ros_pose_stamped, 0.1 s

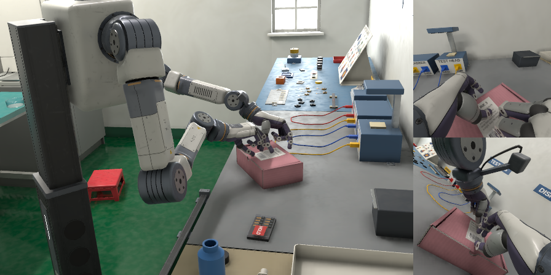R 479 -132 89, 49 -11 -86, 84 -19 50, 15, tips 16 31 125, 23 61 126, 6 61 125, -10 40 66, -21 39 60. L 559 -157 84, -18 -56 -81, -85 51 -16, 27, tips 16 -18 125, 15 -77 126, 6 -43 74, -10 -40 66, -22 -39 60. Base. Camera -353 -1232 657, 48 81 -35, 85 -53 -6
right_pose: {position: {x: 0.4789, y: -0.1316, z: 0.0888}, orientation: {x: 0.755, y: 0.601, z: 0.162, w: 0.203}}
right_gripper: {position: 0.0152}
right_thumb: {thumb_x: 0.0157, thumb_y: 0.0310, thumb_z: 0.1246}
right_index: {index_x: 0.0235, index_y: 0.0613, index_z: 0.1256}
right_middle: {middle_x: 0.0058, middle_y: 0.0611, middle_z: 0.1253}
right_ring: {ring_x: -0.0098, ring_y: 0.0403, ring_z: 0.0658}
right_little: {little_x: -0.0215, little_y: 0.0387, little_z: 0.0598}
left_pose: {position: {x: 0.5591, y: -0.1575, z: 0.0844}, orientation: {x: 0.446, y: -0.840, z: 0.216, w: 0.222}}
left_gripper: {position: 0.0270}
left_thumb: {thumb_x: 0.0155, thumb_y: -0.0180, thumb_z: 0.1250}
left_index: {index_x: 0.0147, index_y: -0.0766, index_z: 0.1255}
left_middle: {middle_x: 0.0061, middle_y: -0.0435, middle_z: 0.0740}
left_ring: {ring_x: -0.0101, ring_y: -0.0403, ring_z: 0.0658}
left_little: {little_x: -0.0216, little_y: -0.0390, little_z: 0.0595}
base: {forward: 0.0000, left: 0.0000, turn_left: 0.000}

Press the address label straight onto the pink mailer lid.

right_pose: {position: {x: 0.4686, y: -0.1302, z: 0.0916}, orientation: {x: 0.757, y: 0.604, z: 0.153, w: 0.196}}
right_gripper: {position: 0.0141}
right_thumb: {thumb_x: 0.0147, thumb_y: 0.0325, thumb_z: 0.1247}
right_index: {index_x: 0.0242, index_y: 0.0615, index_z: 0.1255}
right_ring: {ring_x: -0.0098, ring_y: 0.0404, ring_z: 0.0660}
right_little: {little_x: -0.0212, little_y: 0.0387, little_z: 0.0598}
left_pose: {position: {x: 0.5592, y: -0.1560, z: 0.0833}, orientation: {x: 0.446, y: -0.841, z: 0.215, w: 0.220}}
left_gripper: {position: 0.0291}
left_thumb: {thumb_x: 0.0087, thumb_y: -0.0159, thumb_z: 0.1249}
left_index: {index_x: 0.0146, index_y: -0.0762, index_z: 0.1255}
left_middle: {middle_x: 0.0061, middle_y: -0.0436, middle_z: 0.0742}
left_ring: {ring_x: -0.0101, ring_y: -0.0403, ring_z: 0.0661}
left_little: {little_x: -0.0212, little_y: -0.0390, little_z: 0.0599}
base: {forward: -0.0001, left: -0.0001, turn_left: 0.000}
